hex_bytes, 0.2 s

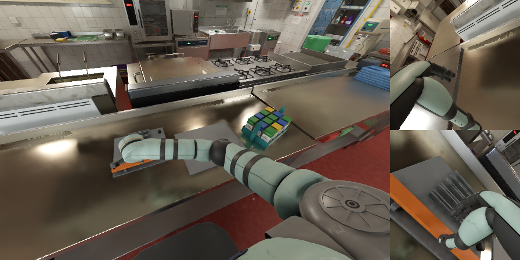R -231 514 336, 0 100 0, -38 0 93, 36, tips 13 15 105, 18 64 105, 3 64 105. L -611 233 89, 0 100 0, 88 0 -47, 81, tips 13 10 103, 18 -89 104, 3 -90 105. Base. Head -22 41. Camera 568, 2 71 71, 100 -3 0

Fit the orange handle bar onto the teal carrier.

8097FF80D8008008008CA800800800800800800800800800800800800800800800000800800800800800800800800800800800800800800
